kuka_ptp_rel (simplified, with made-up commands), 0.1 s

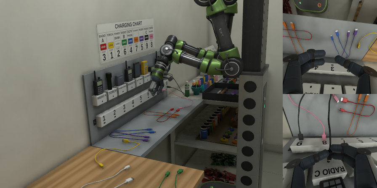R joints -18 -1 116 -31 -103 -87, 481 -130 212, 21 23 -95, -19 96 19, 4, tips 0 -11 127, 12 10 130, -12 10 132. L joints 7 -26 134 -38 -90 -98, 339 318 207, 23 0 -97, 0 100 0, 21, tips 0 20 130, 12 -18 131, -12 -19 130. Torso joints 816. Base. Camera -357 1669 646, 48 -83 -27, -87 -48 -6

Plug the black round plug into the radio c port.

R: PTP_REL {A1 0.15, A2 0.11, A3 -0.33, A4 0.06, A5 0.26, A6 0.00}
R: GRIP(0.0)
L: GRIP(21.1)
